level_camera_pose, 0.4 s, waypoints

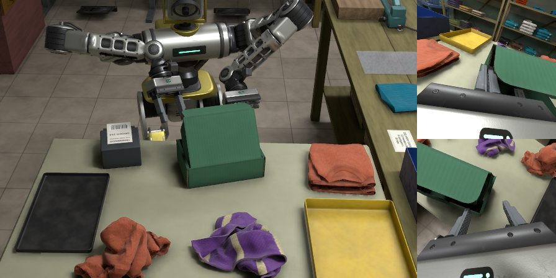R -104 958 1484, 29 74 -61, -69 -28 -67, 70. L 131 979 1492, 27 21 -94, -96 -3 -28, 2. Base. Camera 1916, 0 57 82, 100 0 0
R474740621529574439431472433070 L533745623527521406404497472002 B500500500

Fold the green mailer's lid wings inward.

R472734620528584455454470416070 L533745623527521406404497471000
